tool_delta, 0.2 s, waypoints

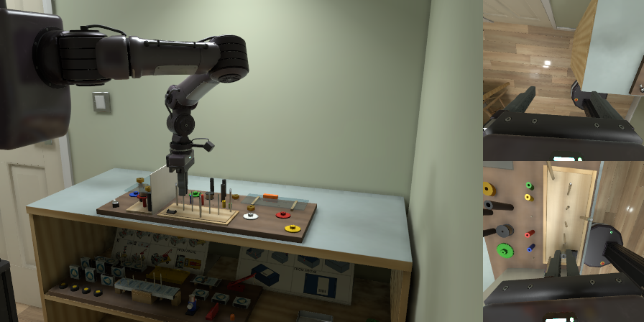R -179 407 1188, 0 100 0, -15 0 -99, 10. L -800 207 1456, 0 100 0, 95 0 -32, 110. Base. Camera 497, 0 25 97, 100 0 0

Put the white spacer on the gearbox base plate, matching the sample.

R500500527500500500490 L500500500500500500500 B500500500
